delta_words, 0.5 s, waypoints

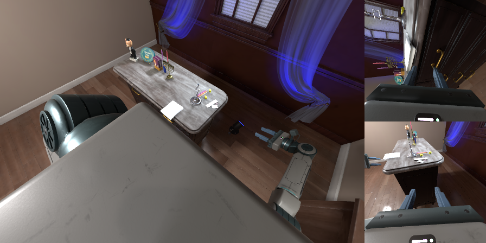R 469 673 326, -55 43 72, 80 0 60, 50. L -145 778 442, 35 36 86, -13 93 -34, 42. Camera 1614, 0 86 51, 100 0 0

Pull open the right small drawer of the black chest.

R right 0 L right 1 down 72 away 46 tipnear 2 cw 1 tipleft 11 close 3
